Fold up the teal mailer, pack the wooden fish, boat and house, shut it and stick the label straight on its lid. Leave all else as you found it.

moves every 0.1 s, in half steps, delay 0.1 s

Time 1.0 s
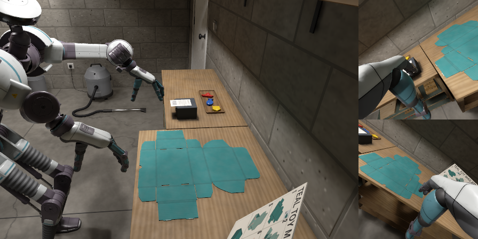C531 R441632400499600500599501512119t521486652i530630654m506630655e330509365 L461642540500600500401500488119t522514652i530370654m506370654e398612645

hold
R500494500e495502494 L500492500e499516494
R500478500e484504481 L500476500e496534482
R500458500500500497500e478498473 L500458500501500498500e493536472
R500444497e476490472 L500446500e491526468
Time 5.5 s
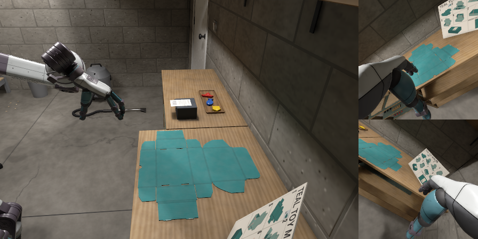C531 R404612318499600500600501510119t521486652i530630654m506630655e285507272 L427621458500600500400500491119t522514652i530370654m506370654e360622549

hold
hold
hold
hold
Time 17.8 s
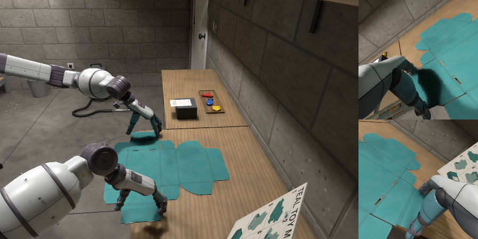C531 R471668394491600499599509510115t521489652i530623655m506626655e369623309 L459670504492600499401492490118t522511652i530375655m506371655e341623567

R494460495497500468500t500511501i500495499m500490500 L495462504509500472500t500489501i500509500m500499500
R488468493496500462500i500497498m500489500 L488468503509500464500i500510500
R489468494496500462500i500496499m500489500 L488468503511500463500t500495500i500510500
R486478495496500462500t500502498i500493499m500489500 L485476504512498461500i500510500e453508525
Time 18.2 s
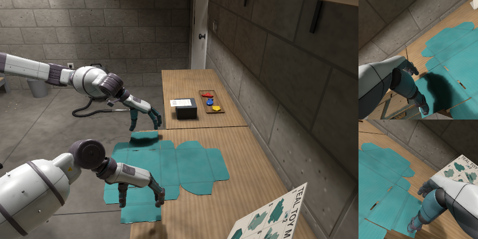C531 R471660393513599497599487509091t522502655i530615655m506613655e362624303 L459661505513599506401513490098t522498656i530388655m506370654e334623571

R478490496497502460500t500505499i500491500m500489500 L479488501509498462500t499499498i500510500
R468498496497502460500t500509500i500490500m500489500 L467498497509498462500t499496499i500511500
R460504497500502460500t500510500i500490500m500489500e439528474 L459504494509498462500t500492500i500511500
R454508498500502460500t500511500i500489500m500489500e437530477 L458508493507498460500t500490500i500511500
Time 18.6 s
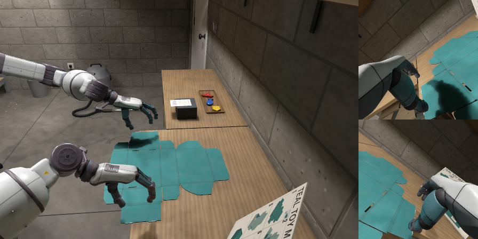C531 R468657391540592495592461509072t522509653i530604655m506599655e351629297 L455659505539591513409540490088t521494653i530401655m506370654e322628575

R456510499499502462500t500510500i500489500m500495500 L458508493507498460500t500489500i500505500
R458512499499502462500t500510500i500490500m500495500 L458510493507498460500t500490500i500505500
R503498500500500500500t500510500i500495500 L510500500498500506500t500490500
R500500500500500500500t500499500m500498500 Lt500491500
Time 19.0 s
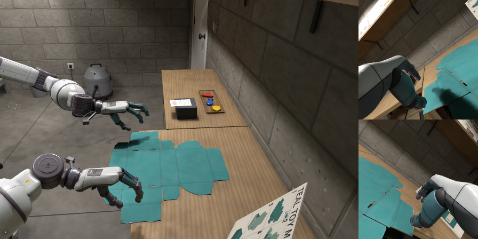C531 R463657391553585495585448508051t522520653i530591655m506591655e346631295 L448659505559579517421561491073t521483653i530409655m506370654e312634575

R504500498t500501499i500496499m500498499 Lt500492500i500501500
Rt500501499 Lt500503500i500503500m500503501
Ri500497500m500499500 Lt500503500m500504501
R498500499 Lm500504500
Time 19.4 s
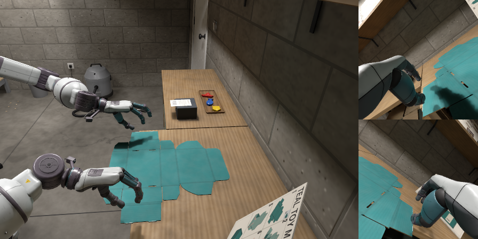C531 R463657391553585495585448508042t522524653i530586654m506587654e346631295 L451659505552584515416553490064t521476653i530413655m506372655e316631575

Rt500501500e506486495
Rt500502500e512478491
Re513476490 Lt500499500m500501500
hold
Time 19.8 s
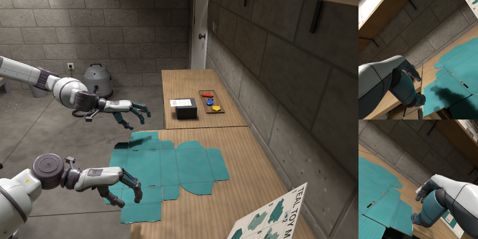C531 R463657391553585495585448508041t522525653i529586654m506587654e347629294 L452659505552584515416553491063t521478653i530414655m506375655e316631575

hold
R500500500t500501500
hold
R500500500t500501501i500502500m500501500 Lt500496499i500502499m500502500
Lt501486498i500508498m500505501
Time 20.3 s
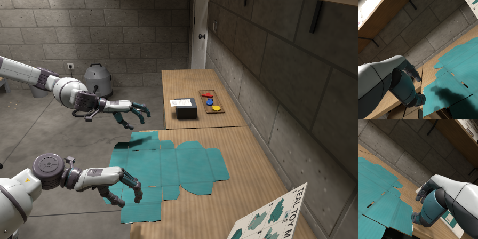C531 R463657391553585495585448508039t522527653i529586654m506587654e348627293 L451659505552584515416553491062t521477653i530414655m506375655e316632575

Lt500500501i500497500m500502500
Lt500501501m500504500
Lt499503501m500506499
Lm500510500
